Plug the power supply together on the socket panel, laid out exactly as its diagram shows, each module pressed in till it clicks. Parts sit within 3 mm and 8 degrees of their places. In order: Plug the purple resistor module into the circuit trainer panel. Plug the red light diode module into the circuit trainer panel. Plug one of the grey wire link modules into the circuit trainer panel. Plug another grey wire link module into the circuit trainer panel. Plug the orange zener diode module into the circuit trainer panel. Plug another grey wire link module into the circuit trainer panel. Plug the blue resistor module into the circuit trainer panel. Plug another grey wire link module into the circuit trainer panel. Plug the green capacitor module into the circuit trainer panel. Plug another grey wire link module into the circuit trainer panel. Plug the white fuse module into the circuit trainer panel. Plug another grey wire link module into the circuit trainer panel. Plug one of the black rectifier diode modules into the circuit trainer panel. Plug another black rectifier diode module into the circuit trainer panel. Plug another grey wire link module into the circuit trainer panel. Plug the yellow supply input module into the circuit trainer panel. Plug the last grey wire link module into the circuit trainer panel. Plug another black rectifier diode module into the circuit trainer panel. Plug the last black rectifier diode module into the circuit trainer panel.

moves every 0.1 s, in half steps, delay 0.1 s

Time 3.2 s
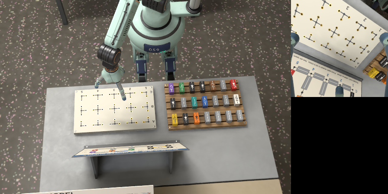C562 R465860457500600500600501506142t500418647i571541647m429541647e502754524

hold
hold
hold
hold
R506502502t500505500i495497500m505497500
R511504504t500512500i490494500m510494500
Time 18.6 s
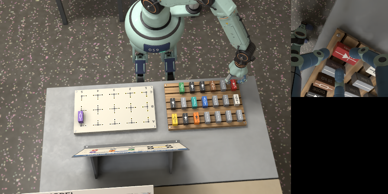C562 R616902488500600500507500400040t500472647i525514647m476514646e567775518

R498518499
R500522500t500506500i494497500m504498500
R502522501t500502500i498499500m501500500
R500518500t500505498i494496497m506497498
Rt500505500i495497500m504498500
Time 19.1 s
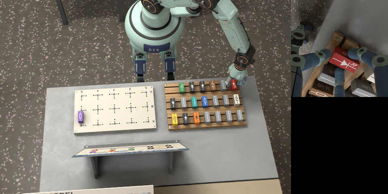C562 R616907488500600500507500400034t500475647i522512647m478513646e569777517

Rt500504500i496498500
Rm502499501
R500498500t500500499i498499499m501499499
R500486500t500504498i494497497m506497497
R498468499500502500500t500507497i490495495m510494495
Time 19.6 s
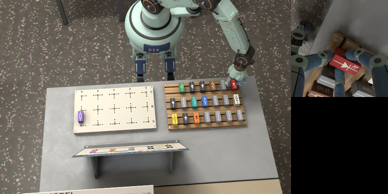C562 R616908488500600500507500400028t500478646i518510646m480511646e569777517

R488448498
R472436497500504500500i491495496m509495496
R440440491500514500500t500504498i493496497m507497497
R408452485500526500500t500503499i494497498m506498498
R390474481502540501500
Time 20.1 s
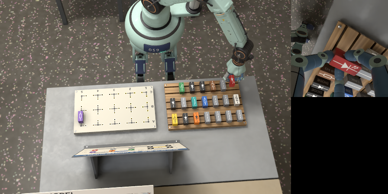C562 R609894487500600500502500400025t500480645i517510646m481510645e560768520

R382492481501552503500t500505498i493496496m507497497
R382500481499560502500i491496496m508496497
R382500481499562502500t500506497m509495496
R380500480499562502500t500506498i491496496
R380500480499562502500
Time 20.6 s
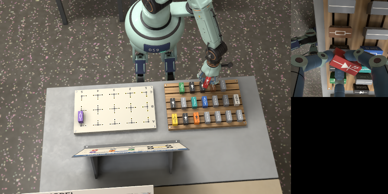C562 R574891482501600500449500414025t500480645i517510646m482511645e539758521

R378500479499564502500t500505498
R382500481501560503500m509496496
R382500481501560503500
R382500481499562502500
R380500480499562502500
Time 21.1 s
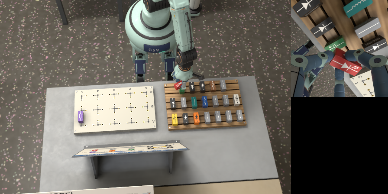C562 R541891477501600500410501457025t500480645i517510646m482511645e525755521

R378500479499562502500
R381502478501562503500
R381502478501562503500
R381500478499562504500
R379500477499562504500
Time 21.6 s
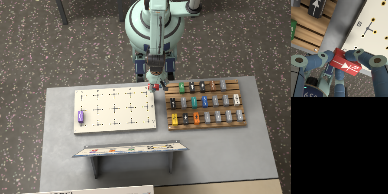C562 R508891472501600500401501514025t500480645i517510646m482511645e512756519

R378500479501562503500
R379502477501562503500
R379502477499562502500
R379500477499562502500
R381500478501562503500
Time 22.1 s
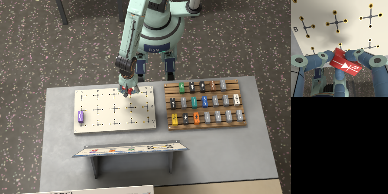C562 R475891467501600500426501567025t500480645i517510646m482511645e498761514

R377502477501562503500
R377502477501562503500
R379502477499560502500
R383502479499552502500
R387506480499542502500
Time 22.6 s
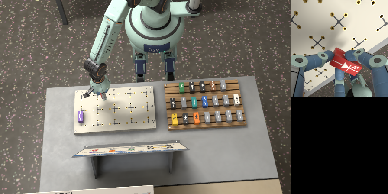C562 R445891462501600500470500595025t500480645i517510646m482511645e484768510

R399516482501528503500
R418526486499514502500
R444532490499506502500
R468532494
R487526496
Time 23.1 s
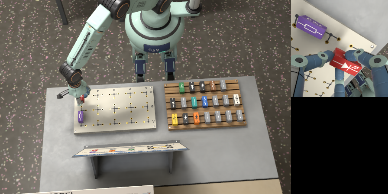C562 R420896458501600500493500600025t500480645i517510646m482511645e470781506

R496518499
R500510500
hold
hold
hold
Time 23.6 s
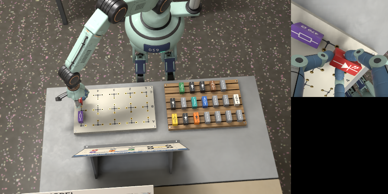C562 R418900458500600500493500600025t500480645i517510646m482511645e468784505

R501508498t500510496i484492492m516492492
R501516496499498502500t500517492i477487486m524488486
R501520498t500517491i476487484m524488485
R500516500i476488485
R500516500t500511495i482492490m517492491
R500516500t500510496i483492491m516492492
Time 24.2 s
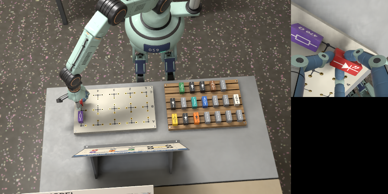C562 R418904458500600500492500600022t500482645i517509645m483510645e467786504

R499520502
R501526504t500512494i481491489m519491489
R500530506t500515493i478490488m522490488
R499532508501500498500t500517491i476490486m524489486
R500526506i477489486m522489487
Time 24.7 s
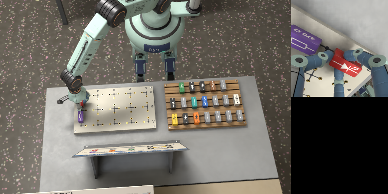C562 R418908458499600500492500600022t500481645i516507644m483508644e466788503

R500522506t500517491i478490487
hold
hold
R501514503
R501508498t500513494i483492491m517492491
R501506498t500504499i494497498m506497498
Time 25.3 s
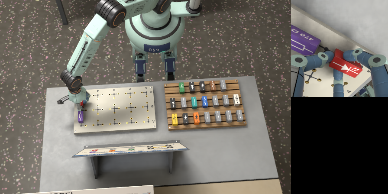C562 R418909458500600500492500600021t500481644i516507644m482508644e466789503

R501504498t500499500i501500500m499500500
Rt500497500i502501500m498501500
R500502500t500496500i502501500m498501500
R502486501
R504468501i501501500m499501500
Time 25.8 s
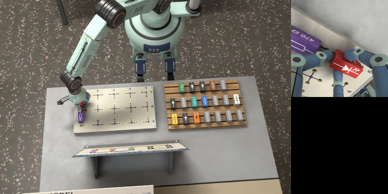C562 R418908457500600500492500600028t500477645i519508644m479509644e466788503

R518448502500496500500
R537440502500490500500
R565450502500470500500t500498501i503503501m499502501
R585466503500450500500t500497502i504504502m498503502
R591482504500438500500t500496501i504504502m497504502
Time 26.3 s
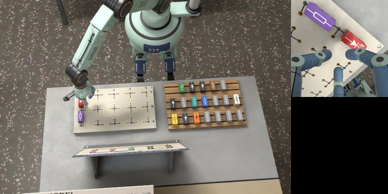C562 R429896458500600499476500597031t500476645i521510645m479510645e474778506

R587494505501436498500t500497501i503503502
R585500504501434498500i502502501m498502501
R583500504501434498500
R583500504501434498500i501501500
R583500504501434498500
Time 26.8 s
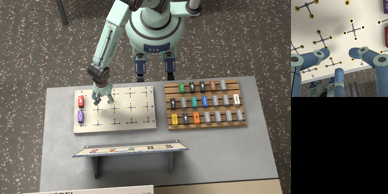C562 R453894459500600500424500565040t500472647i524513647m476514647e487769508

R583500504500434500500
R585500504500434500500
R585500504501434498500
R584500506501434498500
R583500504501434498500
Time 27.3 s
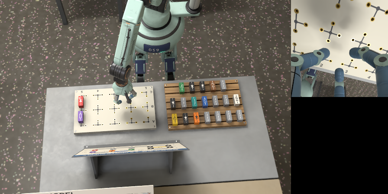C562 R476894459499600500400499508041t500472647i525514647m476514647e498764509

R583500504501436498500
R583500504501436498500
R583500504501434498500
R583500504501434498500
R583500504501434498500
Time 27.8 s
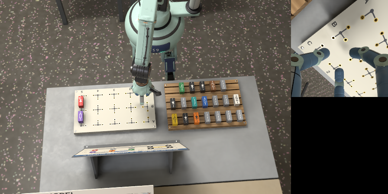C562 R499894460499600500415500447041t500472647i525514647m476514647e509762510

R583500504501434498500
R583500504499434497500
R583500504499434497500
R583500504501436498500
R587500503501436498500
